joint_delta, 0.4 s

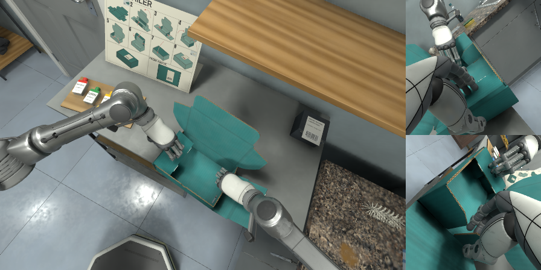R joints 86 74 -122 105 -23 4 78, 615 -265 48, 36 -10 -93, 27 96 1, 25, tips 15 30 134, 25 72 136, 7 71 135, -11 73 131. L joints 60 27 -42 82 96 -79 -53, 644 -13 78, -3 -14 -99, 29 94 -14, 50, tips 13 -18 134, 25 -84 135, 6 -85 135, -11 -85 131. Torso joints 771. Base. Camera 452 -132 738, 41 2 -91, 31 -94 12

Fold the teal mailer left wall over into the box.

R492497506496501499497486t501507500i500490500m500493500r500493500 L500496490493491498502502t500500500i500499500m500496503r500500501 B500500500
